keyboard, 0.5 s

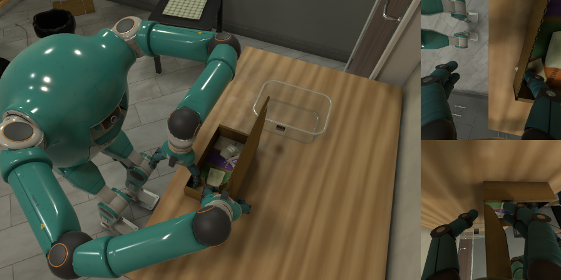R 48 753 350, 18 78 60, -95 -2 31, 44, tips 0 -31 145, 12 29 146, -12 30 146. L -95 787 443, -17 99 2, 90 16 -41, 115, tips 0 67 145, 12 -65 147, -12 -65 147. Base. Camera 818, 0 82 58, 100 -1 0

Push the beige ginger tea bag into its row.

R> index 0 1 0 L> d9 s5 x1
